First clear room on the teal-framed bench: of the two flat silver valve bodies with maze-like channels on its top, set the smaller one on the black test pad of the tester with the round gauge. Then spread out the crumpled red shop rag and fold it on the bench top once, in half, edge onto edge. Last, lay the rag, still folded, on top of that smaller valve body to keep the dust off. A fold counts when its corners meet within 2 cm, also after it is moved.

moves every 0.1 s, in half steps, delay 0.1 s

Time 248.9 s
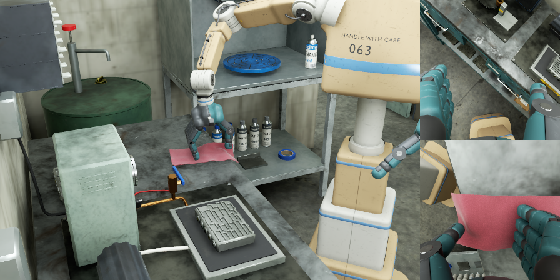C527 R497705651510600502402510482103t500434680i543563683m514563683r486563683l457563683e517599716 L618651486459582460414479546157t500597680i543407683m514407683r486407683l457407683e684652560

R543502519501488496500
R551502523501492496500r500499501
R551502523501492496500
R549500522501494494500i500499501
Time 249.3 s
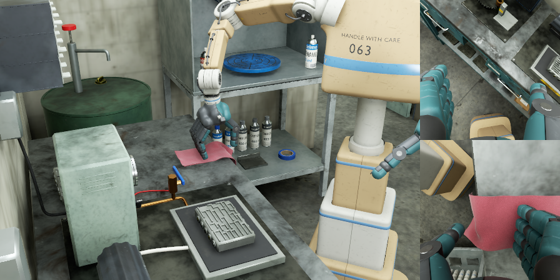C527 R504705654509600503405509471103t500434680i543563683m514563683r486563683l457563683e518596719 L618651486459582460414479546157t500597680i543407683m514407683r486407683l457407683e684652560

R549502522501494494500m500499500l500499500
R549502522501494496500
R545502522501494496500m500499500l500499500
R528502513
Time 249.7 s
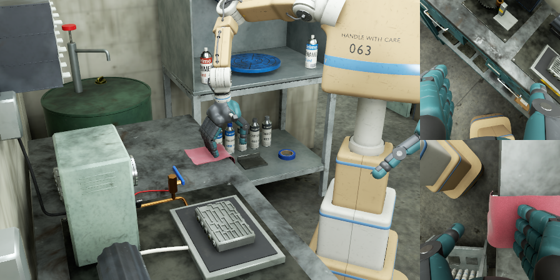C527 R513705658508600503407509466103t500434680i543563684m514563684r486563684l457563684e521593723 L618651486459582460414479546157t500597680i543407683m514407683r486407683l457407683e684652560

R513502506
R506502503503500494500
Ri500498501r500498501l500499500
hold
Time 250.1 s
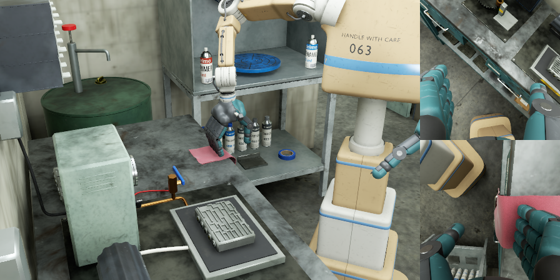C527 R517705659508600503407509464103t500434680i543563684m514563684r486563684l457563684e522593724 L619651486459582460414479546157t500597680i543407683m514407683r486407683l457407683e683652560

Ri500498500
Rr500498500
R503502505
Ri500498500
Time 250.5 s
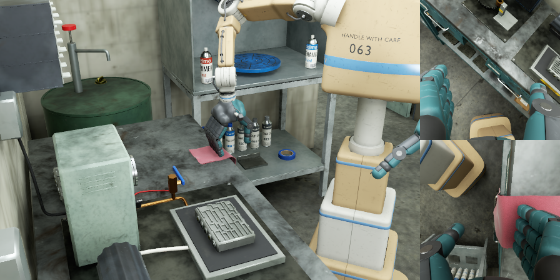C527 R517705659508600504407509464103t500434680i543563684m514563684r486563684l457563684e522593724 L618651486459582460414479546157t500597680i543407683m514407683r486407683l457407683e683652560

Ri500498500
hold
hold
R488502498
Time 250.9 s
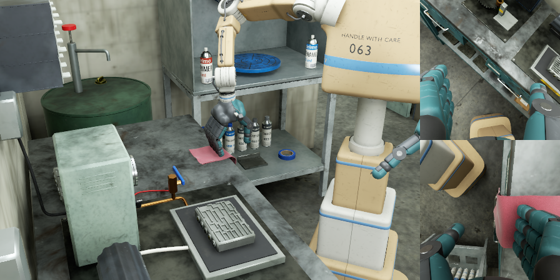C527 R516705659509600504407509464103t500434680i543563683m514563683r486563683l457563683e522593724 L619651486459582460414479546157t500597680i543407683m514407683r486407683l457407683e684652560

R467502490
R450502483l500501500
R446502481
R446502481501502496500
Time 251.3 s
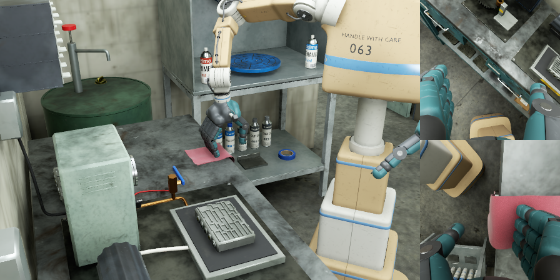C527 R511705657509600504407510464101t500434680i543561683m514561683r486561683l457561683e520594721 L619651486459582460414479546157t500597680i543407683m514407683r486407683l457407683e683652560

R448502483i500501501
R448502483r500501501
R448500483r500502501
R448502481i500502501
